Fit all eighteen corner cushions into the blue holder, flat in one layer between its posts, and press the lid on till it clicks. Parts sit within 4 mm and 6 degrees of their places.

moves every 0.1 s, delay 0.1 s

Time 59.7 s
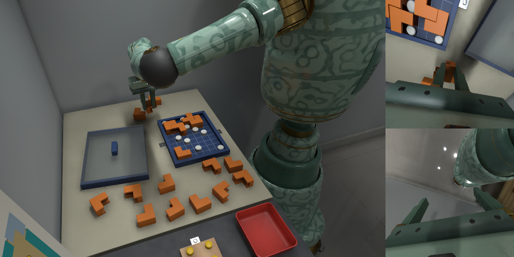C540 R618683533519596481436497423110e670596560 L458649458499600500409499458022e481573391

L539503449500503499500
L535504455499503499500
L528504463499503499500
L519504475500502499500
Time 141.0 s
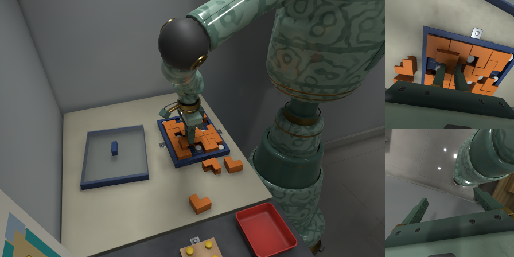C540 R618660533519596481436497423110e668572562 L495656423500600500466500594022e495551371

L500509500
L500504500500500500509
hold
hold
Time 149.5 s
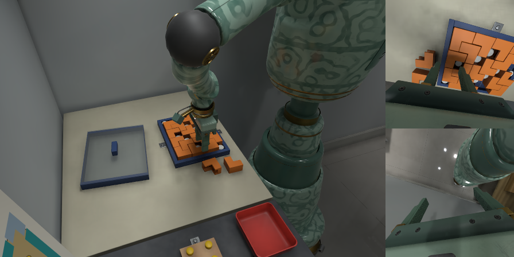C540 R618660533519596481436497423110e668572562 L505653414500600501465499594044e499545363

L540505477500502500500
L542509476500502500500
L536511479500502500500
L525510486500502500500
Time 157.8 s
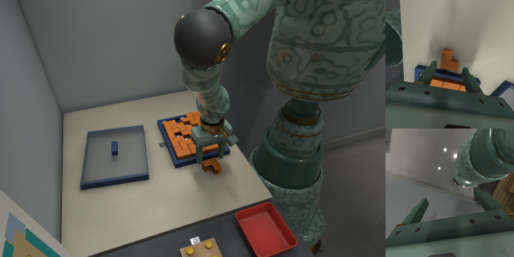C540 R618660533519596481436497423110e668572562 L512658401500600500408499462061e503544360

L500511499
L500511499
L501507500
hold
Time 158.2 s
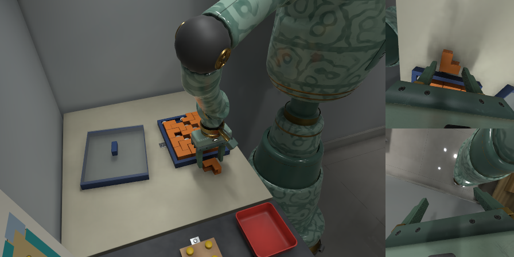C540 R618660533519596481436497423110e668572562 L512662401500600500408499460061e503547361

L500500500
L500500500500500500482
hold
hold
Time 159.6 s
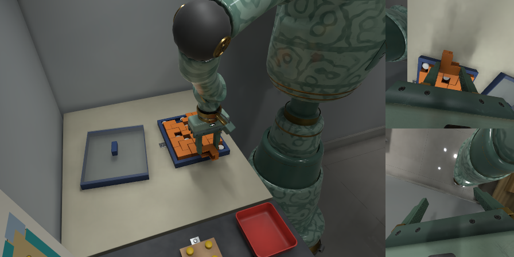C540 R618660533519596481436497423110e668572562 L508651408499600500408499461045e502541360

L471497550e486526524
L470499551500502500500
L470500551
L471502551500501500500
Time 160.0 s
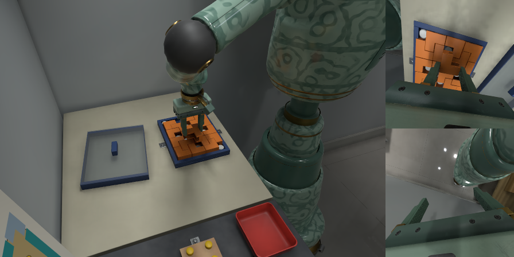C540 R618660533519596481436497423110e668572562 L496649428500600500407500463045e497552369

L471502550501501501500
L474503545501502501500
L478504537
L486504525
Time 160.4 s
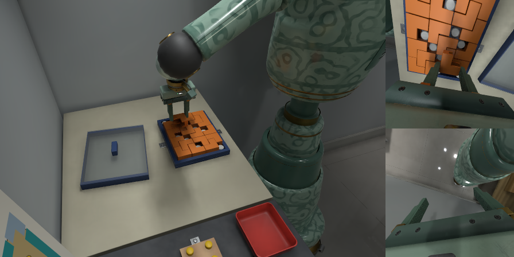C540 R618660533519596481436497423110e668572562 L484650449500600500406500465045e492562384

L492503514500500500500
hold
L499500501
hold
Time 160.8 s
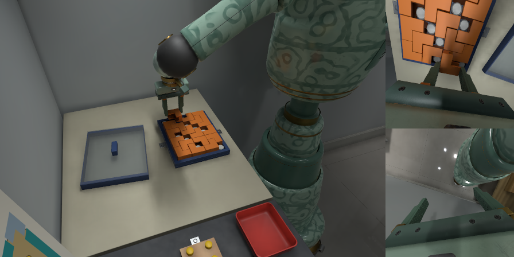C540 R618660533519596481436497423110e668572562 L479652456500600500406500466045e491566391

hold
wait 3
L501501500
L501503501
L501510501
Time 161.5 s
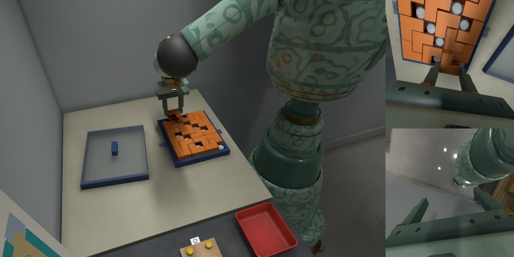C540 R618660533519596481436497423110e668572562 L480652456500600500406500466045e491566391

L500516500
L500518500
L500515499
L500509500
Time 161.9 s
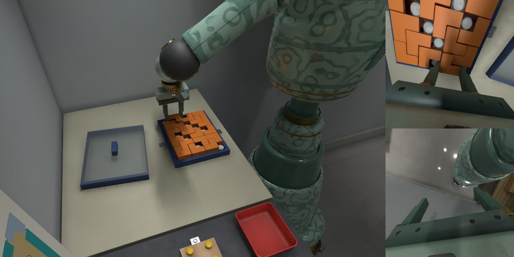C540 R618660533519596481436497423110e668572562 L480659456500600500406500466045e492569393

L500503500500500500509
hold
hold
hold
hold
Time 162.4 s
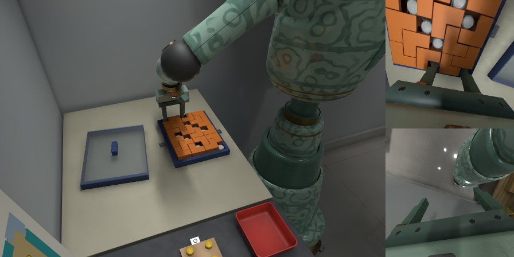C540 R618660533519596481436497423110e668572562 L480660456500600500406500466054e492570394

hold
L501485499
L500472499500500500482
L494476495
L486488488500501500500
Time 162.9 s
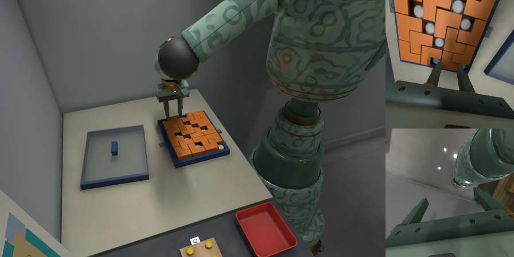C540 R618660533519596481436497423110e668572562 L479653456500600500406500466036e491567392

L475494478500502500500
L465495469500503500500
L459496462500504500500
L457497460500504500500
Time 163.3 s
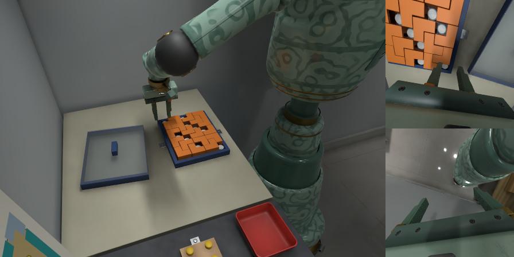C540 R618660533519596481436497423110e668572562 L468651446500600500405500469036e491562386

L457498460500503501500
L457499461500503501500
L457501460500504501500
L458503461500504500500
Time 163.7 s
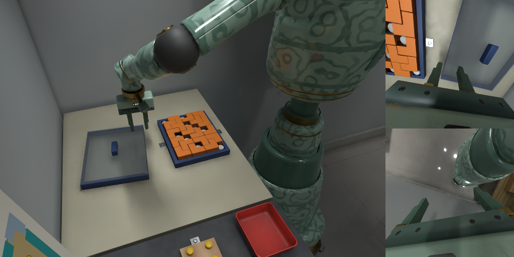C540 R618660533519596481436497423110e668572562 L450650429500600500404500474036e491558381

L462504465500503500500
L468504472500503501500
L479503481
L488503490
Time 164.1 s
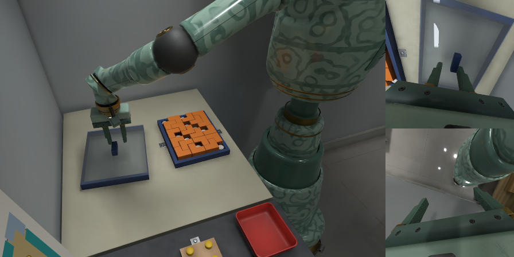C540 R618660533519596481436497423110e668572562 L437652416500600500403500478036e490559384

L495502496
hold
hold
hold
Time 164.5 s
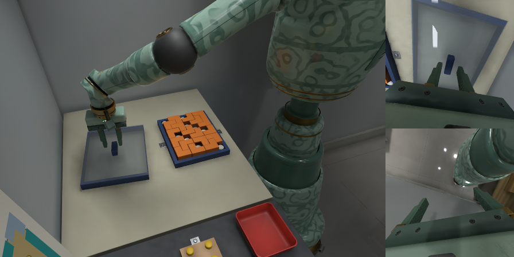C540 R618660533519596481436497423110e668572562 L433652414500600500402500478036e490560386

hold
L501506500
L501513501500501500500
L501517501
L500515500
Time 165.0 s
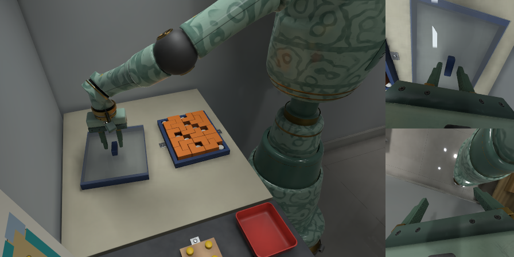C540 R618660533519596481436497423110e668572562 L434655414500600500402500479036e490562387

L500509500
L500503500
hold
L500500500500500500473
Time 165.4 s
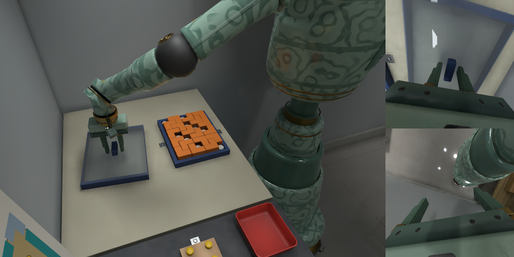C540 R618660533519596481436497423110e668572562 L434659414500600500402500479036e490565390

hold
hold
hold
hold
hold
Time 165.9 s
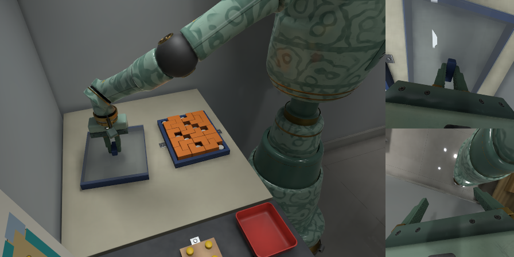C540 R618660533519596481436497423110e668572562 L434659414500600500402500479018e490565390

L500484500
L501471501e497478481
L507473502
L516484505500499500500
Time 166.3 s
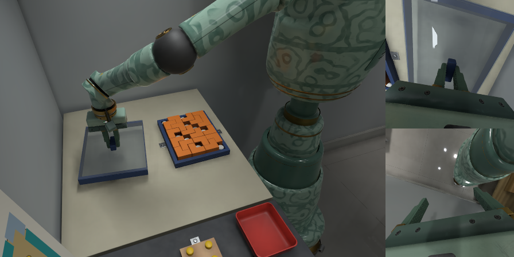C540 R618660533519596481436497423110e668572562 L434652414499600500402499479018e490561386

L530488510500498500500
L541488515500497499500
L549489517500497499500
L552492518500497499500
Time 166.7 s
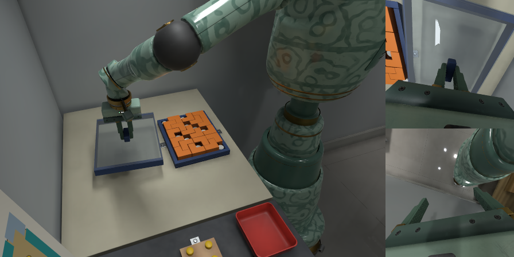C540 R618660533519596481436497423110e668572562 L447648419499600500403499476018e492554377

L553496519500497499500
L553498519500497499500
L553500519501498499500
L553502518501498499500
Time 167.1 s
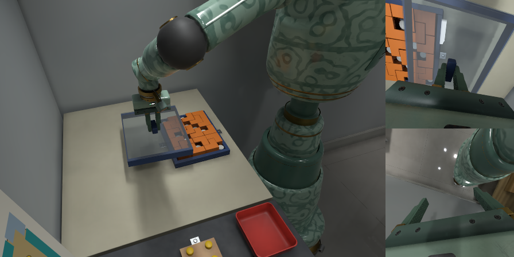C540 R618660533519596481436497423110e668572562 L466646426499600499404498472018e494551372

L551503518500497499500
L548504517500497499500
L540503514500498499500
L530501510500498499500
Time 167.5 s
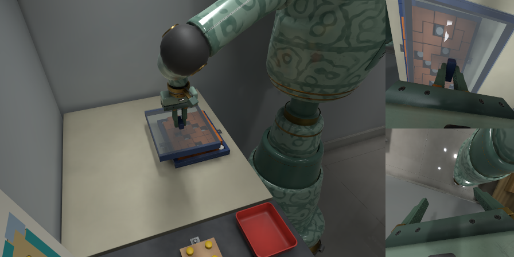C540 R618660533519596481436497423110e668572562 L489648434499600500405499468018e495554372

L519500507
L511501504
L505505501
L502510500
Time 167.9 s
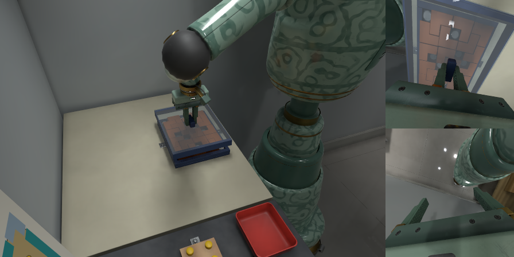C540 R618660533519596481436497423110e668572562 L496649436500600500406500466018e496557373

L501511500
L500508500
hold
L500500500
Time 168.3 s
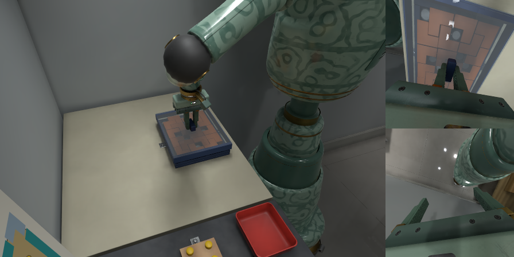C540 R618660533519596481436497423110e668572562 L496653436500600500406500466018e496560375

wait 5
L500500500500499501500
L501501500
L501502500501500501500
L500502500
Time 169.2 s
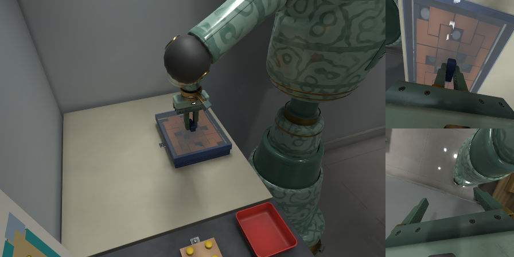C540 R618660533519596481436497423110e668572562 L496653437499600500406499465018e496560375

L500502500
L500503501
L500503500
L500503500
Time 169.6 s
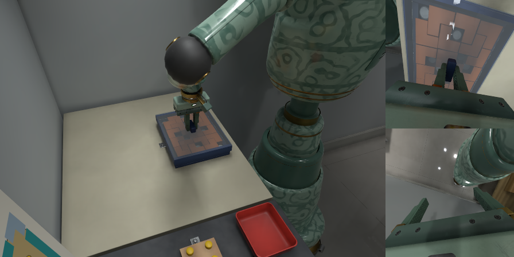C540 R618660533519596481436497423110e668572562 L496655437499600501406499466018e497561375

hold
hold
hold
L500502500
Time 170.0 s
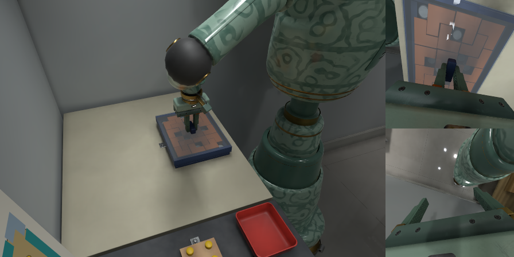C540 R618660533519596481436497423110e668572562 L496656437499600501406499466018e497561375

L500505500
L500507500
L500509499
hold
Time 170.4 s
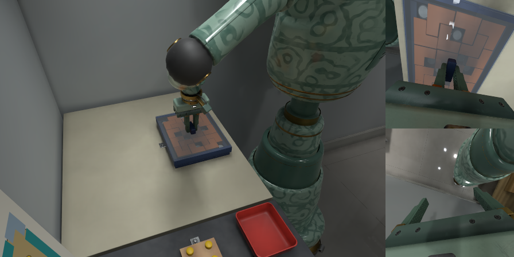C540 R618660533519596481436497423110e668572562 L496656437499600500406499466018e497562375

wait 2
L500505500
L500502500
L500499500
L500497500
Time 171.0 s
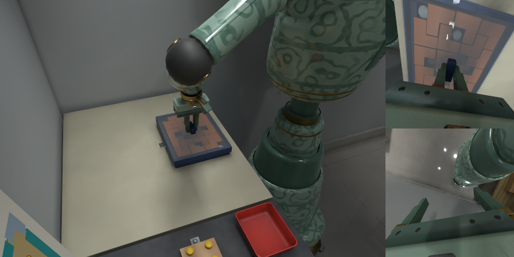C540 R618660533519596481436497423110e668572562 L496656437499600500406499466018e497562375

L500496500
hold
hold
L500497500500500500515
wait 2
